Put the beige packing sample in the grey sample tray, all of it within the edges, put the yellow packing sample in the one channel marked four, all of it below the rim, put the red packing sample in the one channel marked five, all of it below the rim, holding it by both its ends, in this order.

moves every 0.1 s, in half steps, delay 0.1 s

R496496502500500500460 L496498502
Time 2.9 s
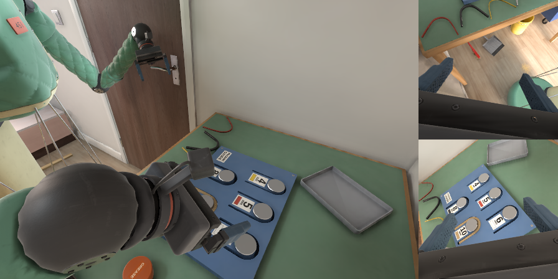C536 R503575304559560554558515420110e352579250 L438582473533568434407512466110e329619553

R493500505503504503460
R488508507508510510460
R482516514513516516460
R480518519515522520460
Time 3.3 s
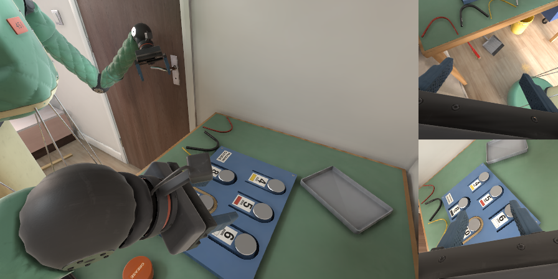C536 R501577306559561554551524417048e350579251 L438582473533568434407512466110e329619553

R482518525514524524478
R484516530512524525500
R489518537511524528500
R493516542510524529500
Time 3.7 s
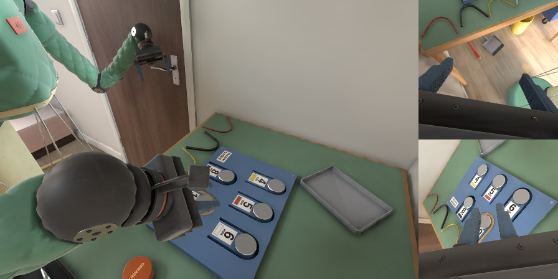C536 R498582312556567549529540413026e351578250 L438582473533568434407512466110e329619553

R496514547507524527500
R496514554504524526500
R496516560501524528500
R494520563498528527500
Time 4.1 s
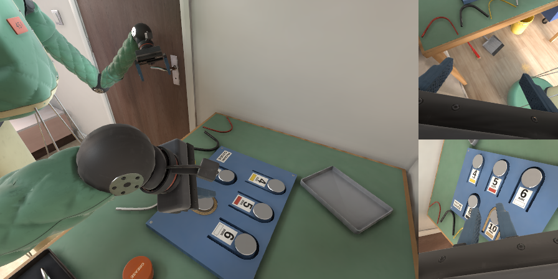C536 R498586323549576542504547412026e360574247 L438582473533568434407512466110e329619553

R483528565498530520500e551480492
R473538565500532515500e535496501
R460548560503536507500e505524513
R447554550504536500500
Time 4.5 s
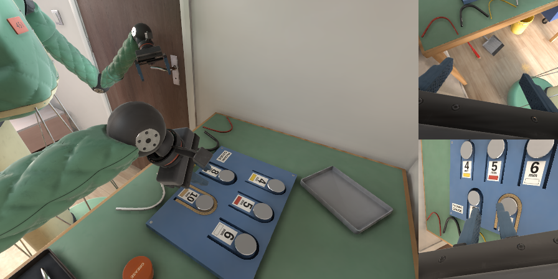C536 R493595337549582530477545414026e366574248 L438582473533568434407512466110e329619553

R435562542509536496500
R429564531511534491500 L498496501
R430562524513530488500
R441548515511524489500e400564563
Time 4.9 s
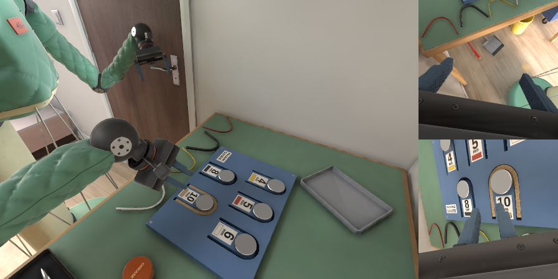C536 R479609344560577522459554426026e345592260 L438582473533568434407512466110e329619553

R463532509508516493500
R482514503
hold
R500498500
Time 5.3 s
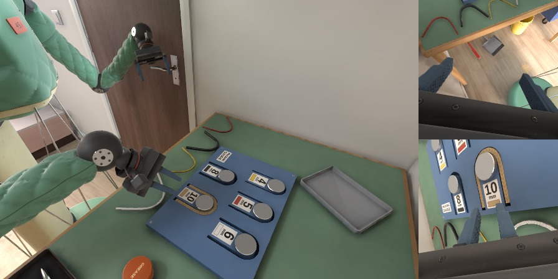C536 R474614345564574521456558431026e336597266 L439582473533568434407512466110e329619553

hold
hold
R496494502
R494492502
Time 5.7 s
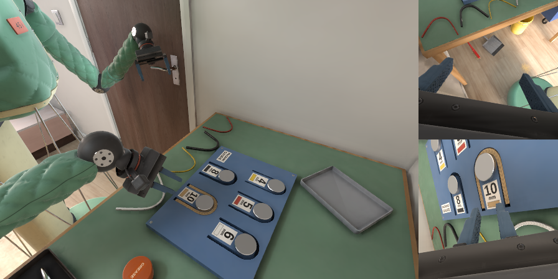C536 R474614345564574521456557431026e336597266 L438582473533568434407512466110e329619553

hold
hold
R501504497
R505512496
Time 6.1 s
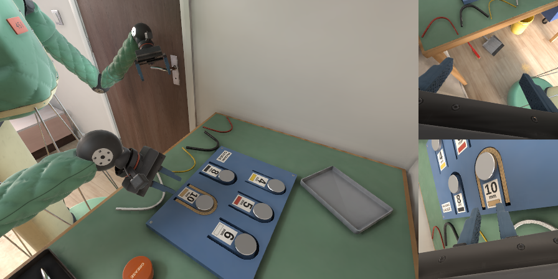C536 R474614345564574521456557431026e336597266 L439582473533568434407512466110e329619553

R507520495
R507522497
R506520498
R501512497e506500498
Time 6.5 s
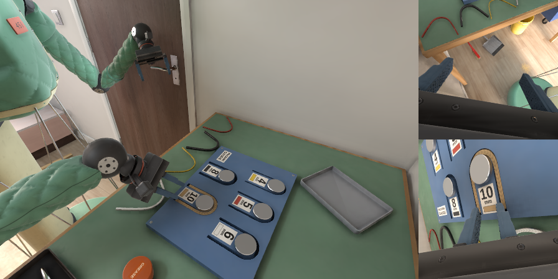C536 R476619344564574521456557431026e335598267 L439582473533568434407512466110e329619553

R499504498e508496494
R503500497e512498497
R510498494
R517498489
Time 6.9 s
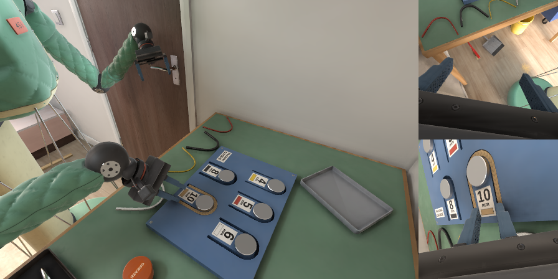C536 R477620343564574521456557431026e336598266 L438582473533568434407512466110e329619553

R520498485500500500500
R522498485
R523498486
R523498486
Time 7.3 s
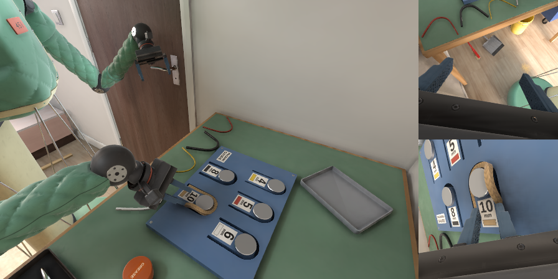C536 R482620340564574521455557431026e340597265 L439582473533568434407512466110e329619553

R519494488
R515490489
R510476492498498501500e525484483
R505462496494496502500e533474476
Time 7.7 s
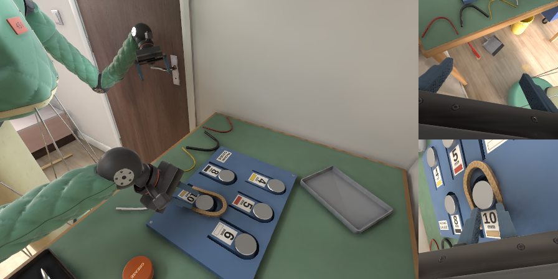C536 R486618337563575521456557431026e344595263 L439582473533568434407512466110e329619553

R508466494486490503500e546462466
R513480490481484506500e561450458
R516490487475480508500e571440451
R520496485471478510500
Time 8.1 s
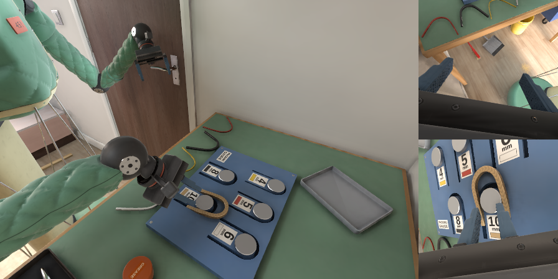C536 R489613335558580517462545419026e355585254 L438582473533568434407512466110e329619553

R520498485471478510500
R519496483471476510500
R518498482471476510500
R518498482470476510500
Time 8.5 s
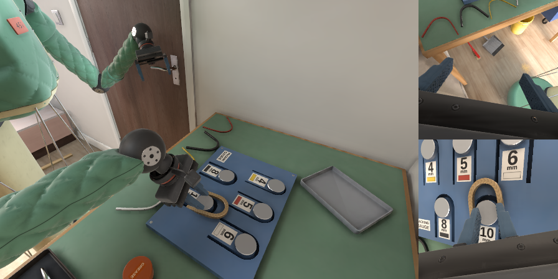C536 R494614331550586508475524406026e370570246 L439582473533568434407512466110e329619553

R517500482472478511500e578422474
R517500482473478509500
R512498487477482507500
R507496491485488506500
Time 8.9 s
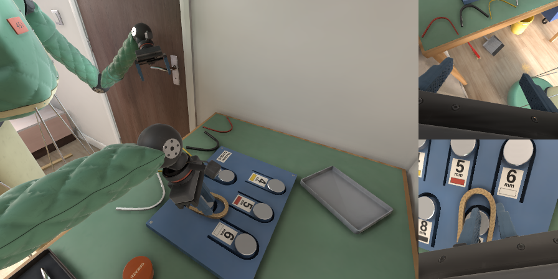C536 R498615328543590498489503401026e383556242 L439582473533568434407512466110e329619553

R503496497493494503500
hold
hold
R500504500502498499500
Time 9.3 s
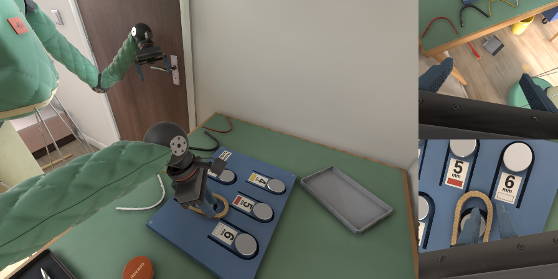C536 R499615327542591496492500400026e386554241 L438582473533568434407512466110e329619553

R506514500502496499500
R511522500500494500500
R511526500
R506520500499498498500
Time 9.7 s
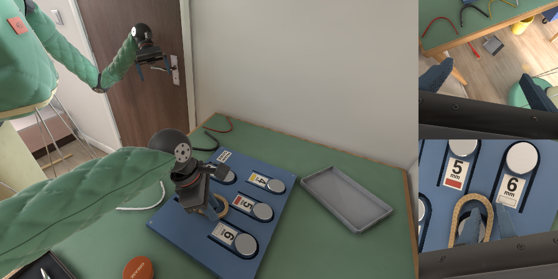C536 R501620327542591498495500400026e387554242 L439582473533568434407512466110e329619553

R500510500
R496502502
hold
hold
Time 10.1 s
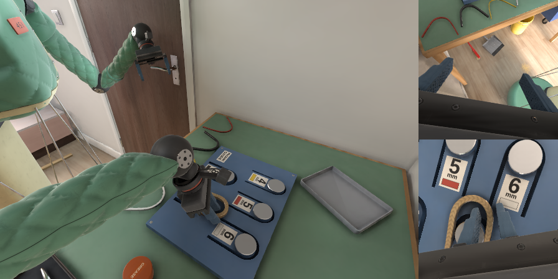C536 R502622327543590498495500400026e387555242 L438582473533568434407512466110e329619553

R498496501500500500474
hold
hold
hold
hold
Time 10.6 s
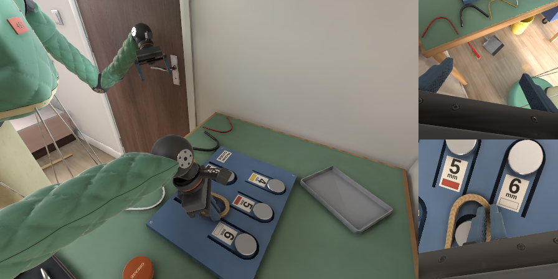C536 R502622327542591498495500400008e388554242 L439582473533568434407512466110e329619553

hold
R503450501e513478495
R509406501e519466492
R515392500e524466495
R520408501502498499500e525474498
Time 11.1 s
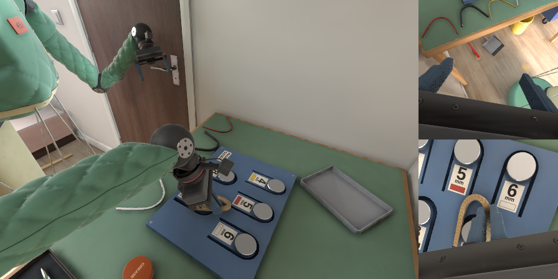C536 R503610327543590498495500400008e389550241 L439582473533568434407512466110e329619553

R535434496507498495500e515492500
R550466490514496488500e504510505
R570486486520494481500e499524507
R585494485522494476500e503530512
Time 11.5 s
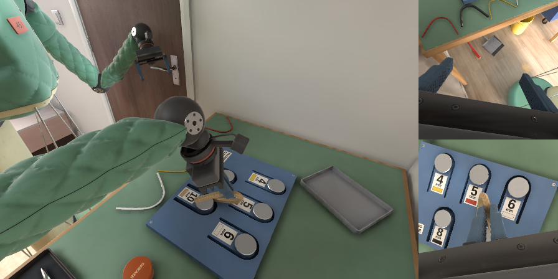C536 R513598326547588506498508400008e390552242 L439582473533568434407512466110e329619553

R592494486524494473500e510528513
R593490490524496473500
R596484497524500473500
R596476506519502473500e543518521
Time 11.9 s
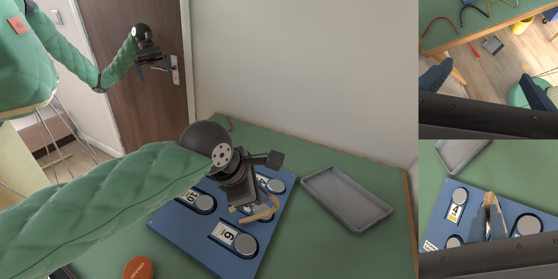C536 R533597323562576522504525403008e393558245 L439582473533568434407512466110e329619553

R582476516511506480500e560486514 L496498502
R566478523504508490500e569476515
R554480526498508496500
R547482526496508502500
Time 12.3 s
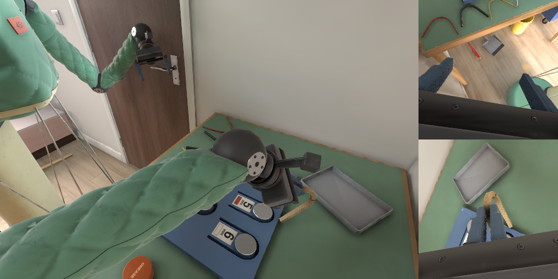C536 R551594326571567524503531405008e405556248 L439582473533568434407512466110e328619553

R541486522493508505500e569488526
R538490519492508507500e566494529
R537490517492508507500e561518538
R540492518493508509500
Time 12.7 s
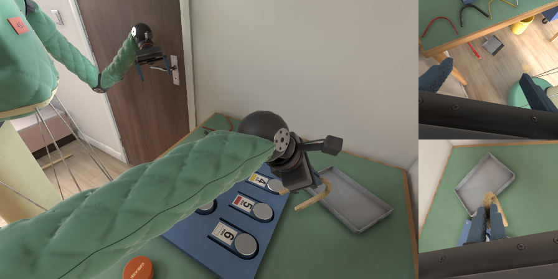C536 R560592331569571516496526404008e418554254 L438582473533568434407512466110e329619553

R544494519491508510500
R547494520489508511500
R550496521490508513500
R557498518490506513500
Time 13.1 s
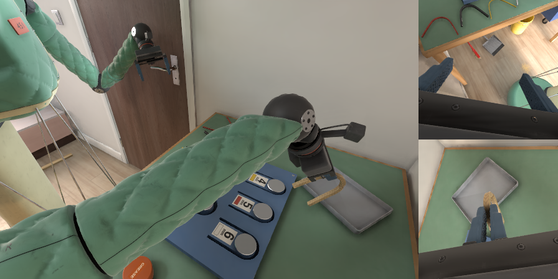C536 R571592335563577508488519403008e431563266 L438582473533568434407512466110e329619553

R563498517488506513500
R572500518487508516500
R581502519486508519500
R578502516488508518500
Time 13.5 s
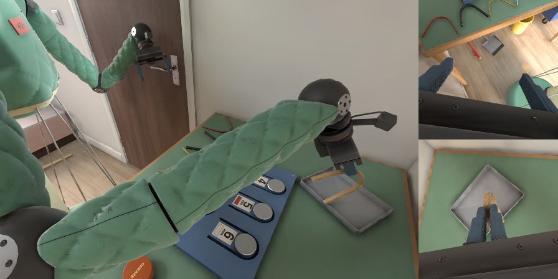C536 R586593338554584498482509402008e448567284 L438582473533568434407512466110e329619553

R570502512489506515500
R551500507491504510500
R520496502
hold
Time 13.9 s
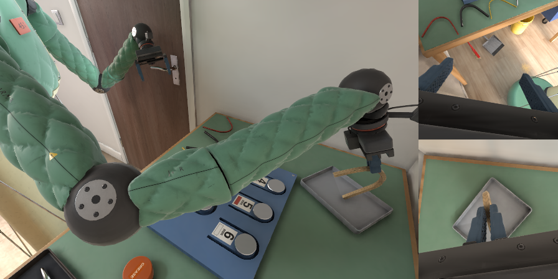C536 R600594341544589490478500403008e460565298 L439582473533568434407512466110e329619553

hold
hold
R499498503
hold
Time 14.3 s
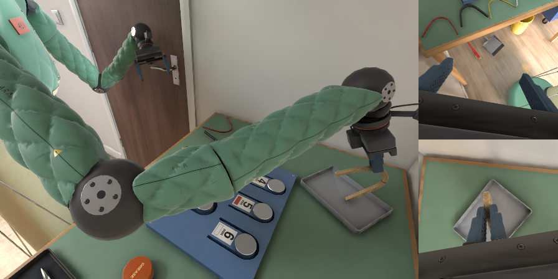C536 R600594341545589490478500403008e460565298 L438582473533568434407512466110e328619553

R501498502
hold
R497496499
hold
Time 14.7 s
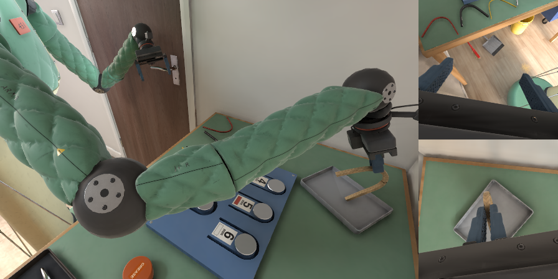C536 R601594341545589490478500403008e460565298 L439582473533568434407512466110e329619553

hold
R496508500
R495524498
R495544493
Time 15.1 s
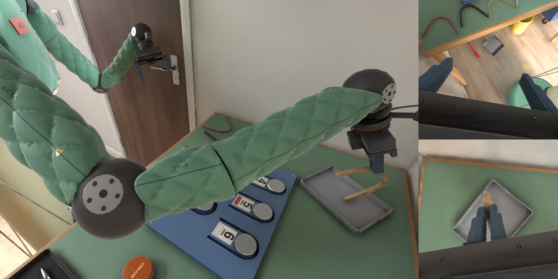C536 R600596340544589490478500403008e459566298 L438582473533568434407512466110e329619553

R494560490
R491570489
R492568486
R492562486
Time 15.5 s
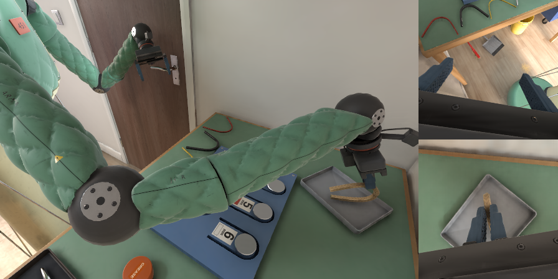C536 R600610338544589490478500403008e456571297 L438582473533568434407512466110e329619553

R493554488
R494544492
R495534493
R495518498
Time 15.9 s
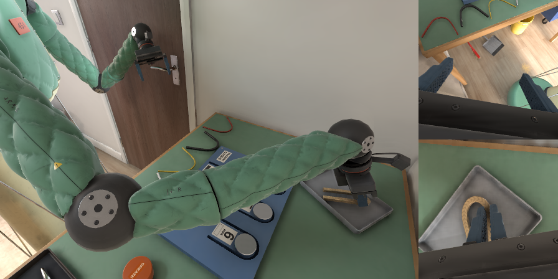C536 R599622335544589490478500403008e455574298 L438582473533568434407512466110e329619553

R496508500500500500514
hold
R498498501
hold
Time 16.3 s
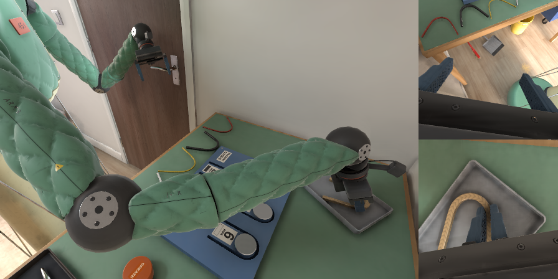C536 R599625335544589490478500403022e454574298 L438582473533568434407512466110e329619553

hold
R497494499
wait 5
R494492500e508508519
hold
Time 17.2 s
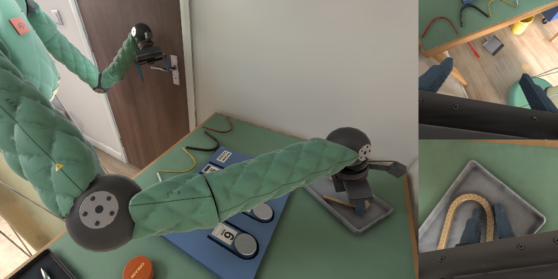C536 R599625335544589490478500403022e454574298 L438582473533568434407512466110e329619553

hold
hold
R498484501
R498472501500502500500
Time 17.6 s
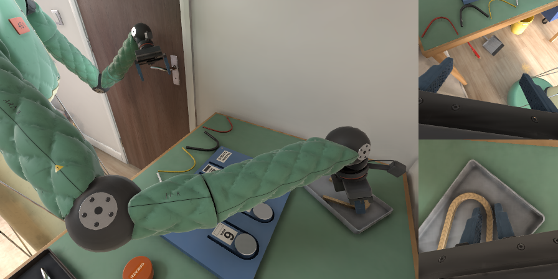C536 R599624335544589490478500403022e454574298 L438582473533568434407512466110e328619553

R494454500500504500500
R486444503500506500540
R466448512500506500540
R440462522500504500540
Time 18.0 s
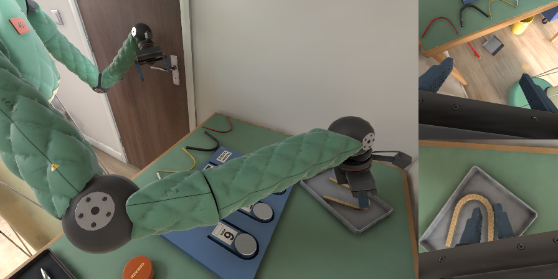C536 R597615335544589489474501403025e453572295 L438582473533568434407512466110e328619553

R417482530500506500540
R399494539500506500540
R392502542500506500534
R391502540500506500500
